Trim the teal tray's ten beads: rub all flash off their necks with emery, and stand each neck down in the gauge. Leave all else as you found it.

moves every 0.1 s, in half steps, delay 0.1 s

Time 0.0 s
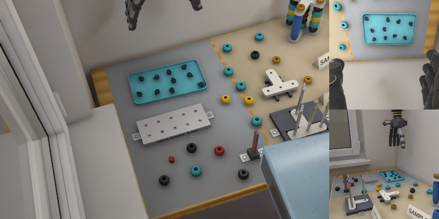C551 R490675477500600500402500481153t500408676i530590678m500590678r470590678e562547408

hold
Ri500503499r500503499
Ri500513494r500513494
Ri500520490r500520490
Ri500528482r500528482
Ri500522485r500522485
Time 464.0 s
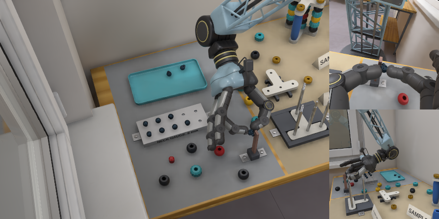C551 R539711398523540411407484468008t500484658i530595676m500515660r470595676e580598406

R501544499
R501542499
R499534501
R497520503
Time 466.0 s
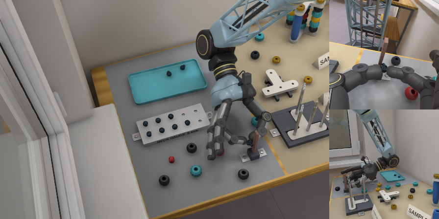C551 R539721399523540411407484468008t500484658i530595676m500514660r470595676e578605409

R500456500
R500446500
R501450499
R503464497
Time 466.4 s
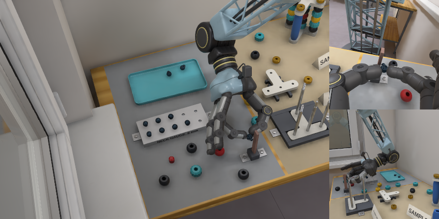C551 R539712399523540412407484468008t500484658i530595676m500514660r470595676e580597406

R504488499500500500500
R504510499
R501530499
R501542499
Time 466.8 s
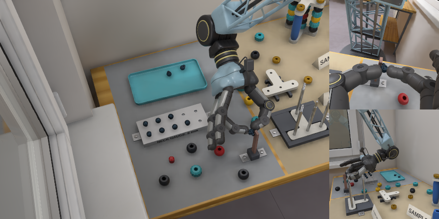C551 R539710398523541412407484468008t500484658i530595676m500515660r470595676e580598406

R503546500
R501544499
R499534501
R497522503
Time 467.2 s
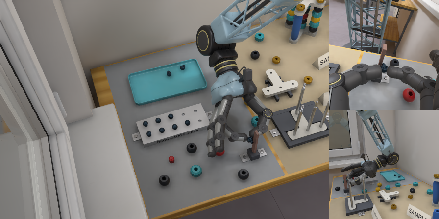C551 R539719399523540411407484468008t500484658i530595676m500515660r470595676e579603409

R496498501
R497476500
R500456500e502466485
R501448499e502460482
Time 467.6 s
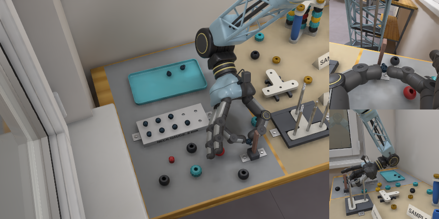C551 R539719399523540411407484468008t500484658i530595676m500514660r470595676e578603409

R500452500
R499466501
R498482504
R497492503
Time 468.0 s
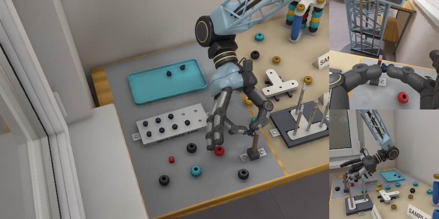C551 R539709399523541412407484468008t500484658i530595676m500514660r470595676e579596406

R499496501
hold
hold
hold
R503500497
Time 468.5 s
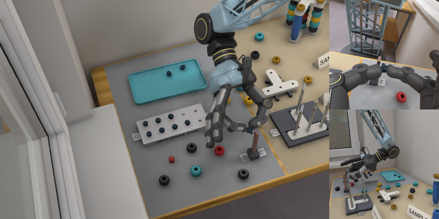C551 R538708399523541412407484468008t500484658i530595676m500514660r470595676e579596405

R506502495501498499500
R507508496
R506516497
R504528499
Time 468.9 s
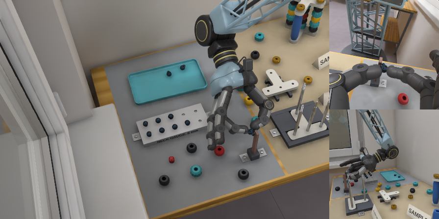C551 R539710398524541412407484467008t500484658i530595676m500515660r470595676e579596405

R503538500
R503546500
R503544500
R499534501500500500500
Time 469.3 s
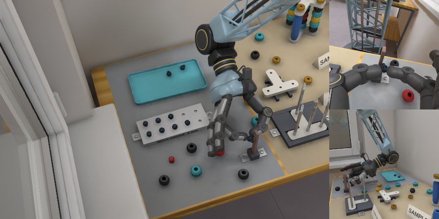C551 R539718398524541412407484467008t500484658i530595676m500515660r470595676e578601408

R497522503
R497500503
R499476501
R500454500
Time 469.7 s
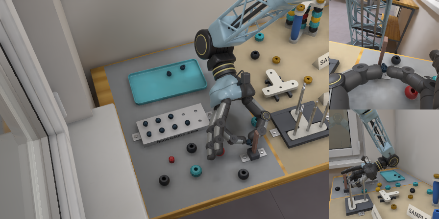C551 R539719399524541412407484467008t500484658i530595676m500514660r470595676e578603409

R500446500
R501450499
R503464497
R504488499
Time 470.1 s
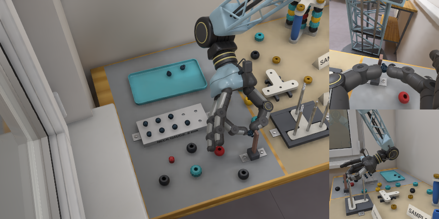C551 R539710399524541412407484467008t500484658i530595676m500514660r470595676e579597406

R504512499
R503530500
R503540500
R503544500
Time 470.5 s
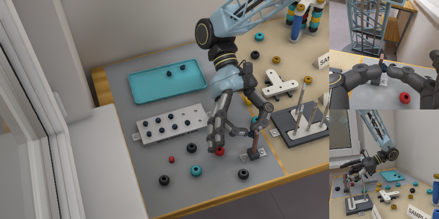C551 R539713399524541412407484467008t500484658i530595676m500515660r470595676e579598406

R503544500
R499536501e485526508
R497524503
R497500503
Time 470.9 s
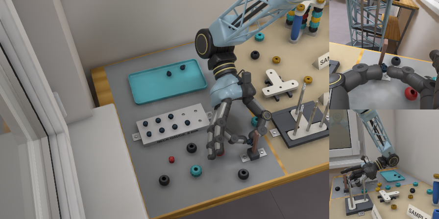C551 R539721399524540412407484467008t500484658i530595676m500514660r470595676e577604409

R499476501
R500454500
R501446499
R501452499
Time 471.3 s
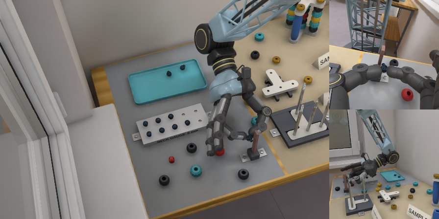C551 R539715399524541412407484467008t500484658i530595676m500514660r470595676e578601408

R503466497
R504488499
R504510499
R503530500
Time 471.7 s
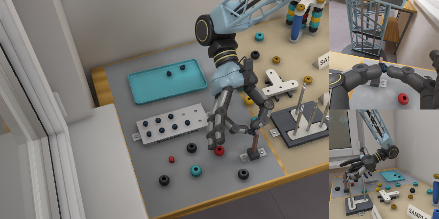C551 R539710398524541412407484467008t500484658i530595676m500515660r470595676e579596405

R503542500
R503546500
R503544500
R499534501
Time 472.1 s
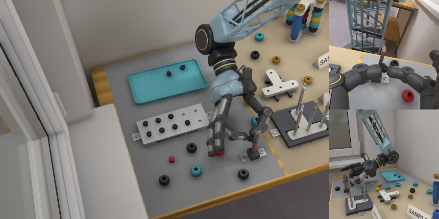C551 R539719399524540412407484467008t500484658i530595676m500515660r470595676e578603408

R497522503
R497500503
R499476501
R499456499
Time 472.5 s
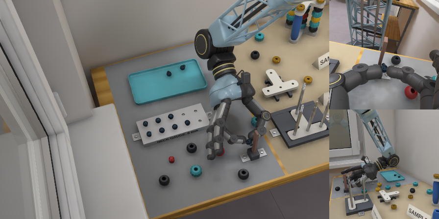C551 R539719399524541412407484467008t500484658i530595676m500514660r470595676e578603409

R500448497
R500454500
R500466503
R498480504
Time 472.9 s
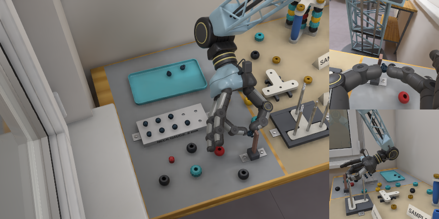C551 R539709399524541412407484467008t500484658i530595676m500514660r470595676e580597406

R497492503
R499498501
hold
hold
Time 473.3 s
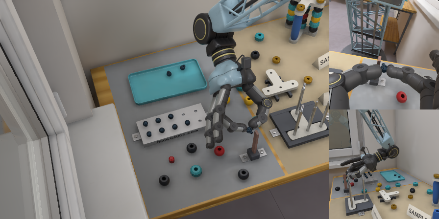C551 R538708400524541412407484467008t500484658i530595676m500514660r470595676e580596405

R498500507
R498502513499502499500
R506502513502516493500
R519500509508532488500e524478494
R528496507509540483500
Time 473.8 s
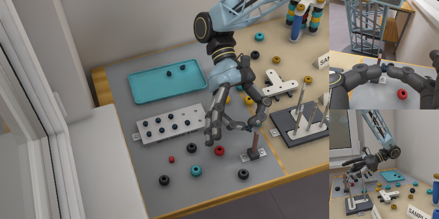C551 R538709401521540411405487471008t500484658i530595676m500514660r470595676e580597406

R527498506507542483500
R520498498505532488500
R512498489502518493500
R503498489
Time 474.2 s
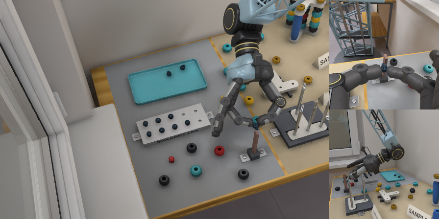C551 R543708402501544410400499498008t500484658i530595676m500514660r470595676e588591404

hold
R501500501500500500500
hold
hold
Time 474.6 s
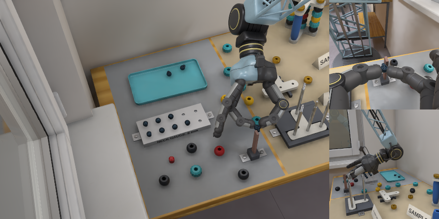C551 R544708401499544410400500501008t500484658i530595676m500514660r470595676e588589403

hold
R500500494
R499500490
R498504491
R497510494
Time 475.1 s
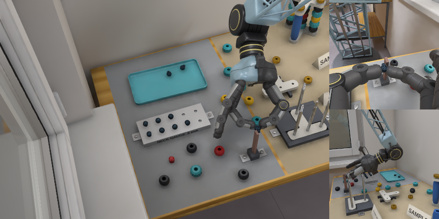C551 R544708400499544410400500501008t500484658i530595676m500514660r470595676e588589403

R499518496
R499524496
R500528497
R500528497
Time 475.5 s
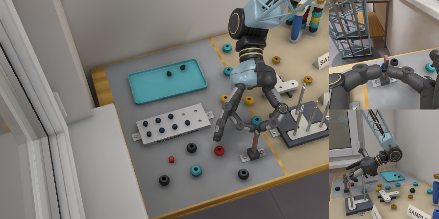C551 R543712400499544410400500501008t500483658i530595676m500514660r470595676e588592405

R500522500
R503514503
R503500503
R501486501
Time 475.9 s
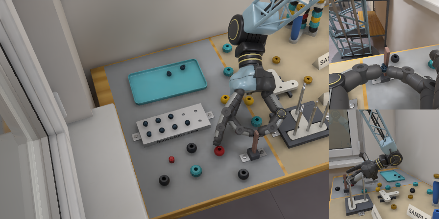C551 R544716400499544410400500501008t500484658i530595676m500514660r470595676e588594406

R500472500
R500466500
R500470500
R499478499
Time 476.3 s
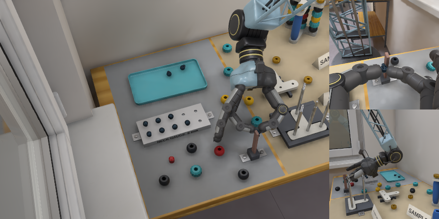C551 R544711400499544410400500501008t500484658i530595676m500514660r470595676e588591404

R499492496
R497506494
R497518497
R497526497
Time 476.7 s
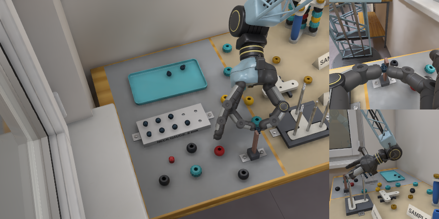C551 R544709400499544410400500501008t500483658i530595676m500514660r470595676e589589403

R497528497
R499528499
R500522500
R503514503
